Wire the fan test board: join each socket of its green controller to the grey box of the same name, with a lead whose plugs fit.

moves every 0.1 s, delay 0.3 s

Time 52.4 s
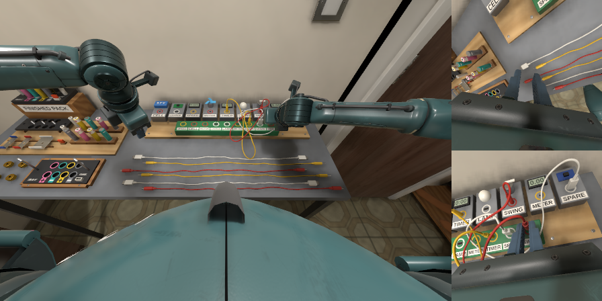C552 R541601363501571571600501498010e605543290 L434583329477594524565533432023e380519282 E500552

R500514498
R500515498
R500516498
hold
hold
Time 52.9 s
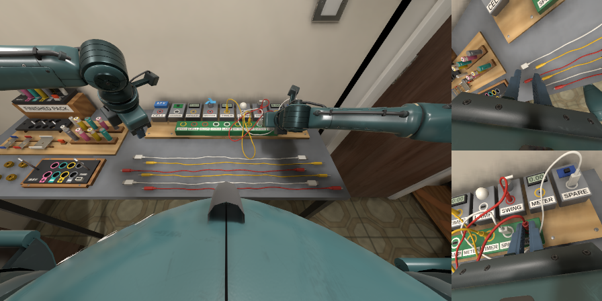C552 R542604363501569572600501498010e605544291 L434583329477594524565533432023e381520282 E500552

hold
R500511498
R500507498
R500503499
R500499499497499500510
hold
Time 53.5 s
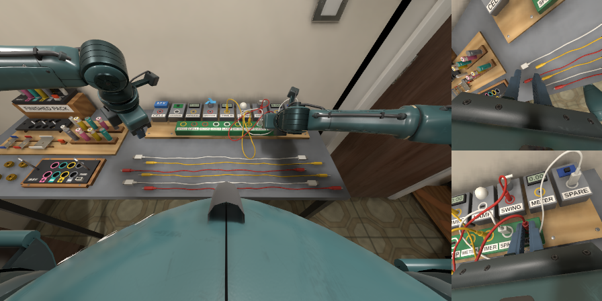C552 R542604363501569572600501497010e605544291 L434583329477594524565533432023e381520282 E500552

R500498500499500500500
R500499500
R500499500
R500496497
R500490494
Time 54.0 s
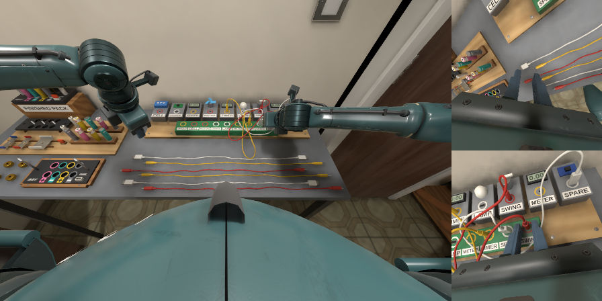C552 R542603363501571571600501498020e605543290 L434583329477594524565533432023e380519282 E500552

R500482489
R500476485500500500503
R500475484498499499500e508484494
R500478483496496496500e506482496
R501481484492491491500
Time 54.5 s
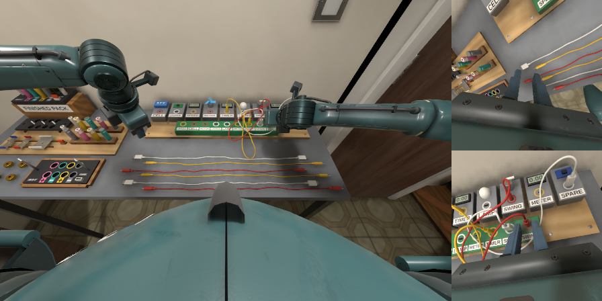C552 R542597359501571571600501498021e607541288 L434583329477594524565533432023e380519282 E500552

R503485483487487487500
R505489483484485484500
R508495482482483483500
R510500482482483483500
R512502481482483483500
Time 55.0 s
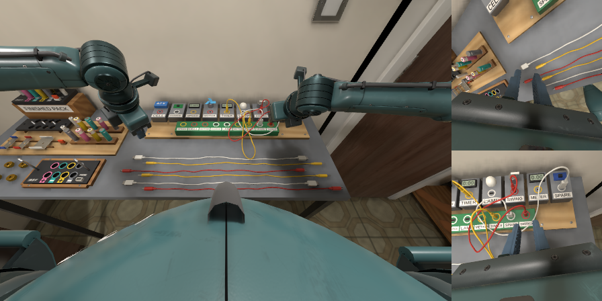C552 R543588350503582558598485516023e608531287 L434584329477594524565533432023e380520282 E500552

R512503481483483483500 L498502500498502502500
R512503481483483482500 L496506500495505505500
R512504481483483482500 L492511499491508509500
R511504482482483483500 L490514499489511512500
R511505484482483483500e485492510 L491516500487513513500
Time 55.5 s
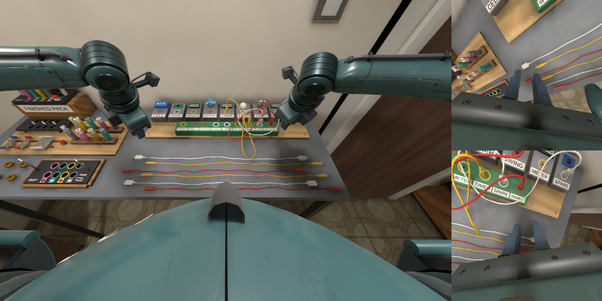C552 R548588340516593532580469552023e606525289 L433585329475594522562533429023e381520283 E500552

R509507486483483483500 L494517501486514514500
R507512490483483483500 L496518501486514514500
R505517493482483483500 L498518501487514514500
R503520495482483483500 L499520501487513514500
R503520496483482483500 L499520502487513514500e527506521
